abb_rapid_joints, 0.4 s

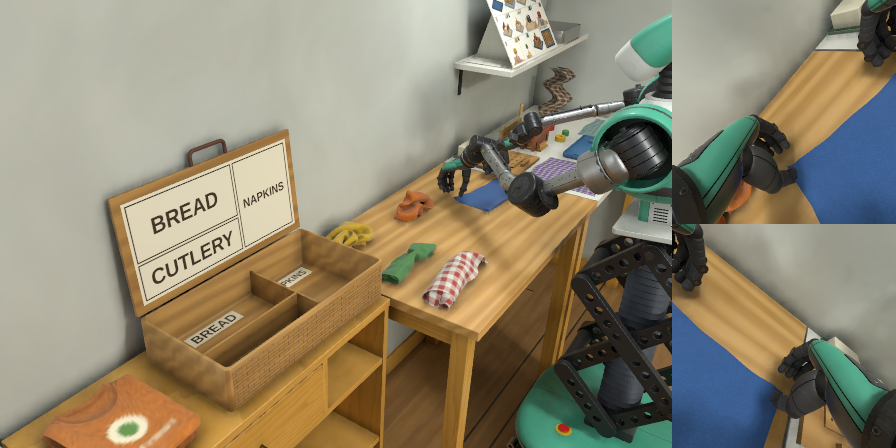R joints 64 62 -77 95 45 -47 50, 567 -300 830, 1 1 -100, 100 -3 1, 30, tips 15 24 124, 21 69 125, 4 69 125, -12 69 122, -27 72 110. L joints 54 -2 -52 62 17 -63 30, 605 -84 832, 1 0 -100, -94 33 -1, 30, tips 15 -24 125, 21 -70 125, 4 -69 125, -13 -70 122, -28 -72 109. Torso joints 272. Base. Camera -218 1688 1712, 53 -71 -46, -80 -59 0
T_ROB_R: MoveAbsJ [63.8,61.7,-77.3,95.0,45.4,-47.3,49.9], vmax, fine, tool0;
T_ROB_R: g_MoveTo 30.1;
T_ROB_R: Set_thumb [15.1,24.1,124.2];
T_ROB_R: Set_index [20.8,69.2,125.2];
T_ROB_R: Set_middle [3.6,69.2,125.0];
T_ROB_R: Set_ring [-12.1,69.5,122.0];
T_ROB_R: Set_little [-27.5,72.2,109.7];
T_ROB_L: MoveAbsJ [53.6,-2.0,-51.6,62.3,17.2,-63.1,29.6], vmax, fine, tool0;
T_ROB_L: g_MoveTo 30.2;
T_ROB_L: Set_thumb [14.9,-24.2,124.6];
T_ROB_L: Set_index [20.8,-69.6,125.3];
T_ROB_L: Set_middle [3.8,-69.3,125.4];
T_ROB_L: Set_ring [-12.8,-69.9,121.8];
T_ROB_L: Set_little [-27.7,-71.9,109.5];
Set_torso [271.8];
Set_base [0.0,0.0,0.0];

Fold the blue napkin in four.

T_ROB_R: MoveAbsJ [66.0,62.4,-76.1,96.0,48.3,-49.9,47.7], vmax, fine, tool0;
T_ROB_R: Set_thumb [14.8,23.5,124.5];
T_ROB_R: Set_index [20.8,69.3,125.1];
T_ROB_R: Set_middle [3.6,69.3,125.0];
T_ROB_R: Set_ring [-12.1,69.6,122.0];
T_ROB_R: Set_little [-27.9,71.6,109.2];
T_ROB_L: MoveAbsJ [56.3,-1.3,-52.0,63.4,19.6,-65.3,29.6], vmax, fine, tool0;
T_ROB_L: g_MoveTo 30.0;
T_ROB_L: Set_thumb [15.0,-24.7,124.3];
T_ROB_L: Set_index [21.2,-69.2,125.7];
T_ROB_L: Set_middle [3.8,-69.4,125.4];
T_ROB_L: Set_ring [-12.8,-70.0,121.7];
T_ROB_L: Set_little [-28.2,-71.1,109.2];
Set_torso [271.0];
Set_base [-0.1,0.1,0.0];
